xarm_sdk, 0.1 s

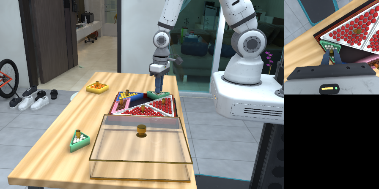R 405 16 67, 0 0 -100, 32 95 0, 14. Camera 313 1089 460, 14 -92 -36, -99 -17 3
arm.set_servo_cartesian([405.3, 15.6, 66.6, -180.0, 0.0, 161.6])
arm.set_gripper_position(107)

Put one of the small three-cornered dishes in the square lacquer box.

arm.set_servo_cartesian([403.5, 13.2, 59.4, -180.0, 0.1, 161.6])
arm.set_gripper_position(0)
